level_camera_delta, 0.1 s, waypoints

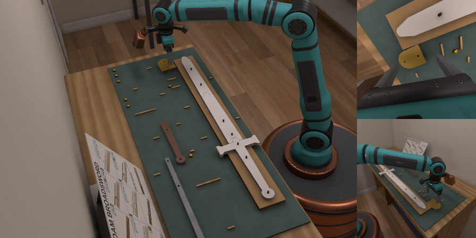R -107 1080 1513, 0 100 0, 20 0 -98, 100. Base. Camera 1167, -4 70 71, 100 5 0

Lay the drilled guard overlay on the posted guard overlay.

R484521521500479500500 B500500500
